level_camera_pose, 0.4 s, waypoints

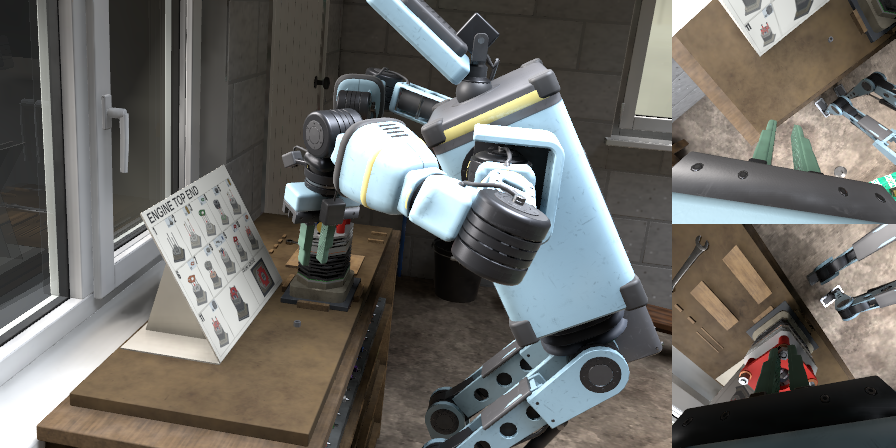R 56 430 1587, 1 100 1, 82 -1 -57, 12. L -9 395 1105, -9 98 16, 88 0 48, 22. Base. Camera 665, 2 29 96, 100 -7 0
R514608647501600501582499443012 L498599526491598516588500548022 B500500500

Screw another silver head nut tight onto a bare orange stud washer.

R514608647501600501524500403000
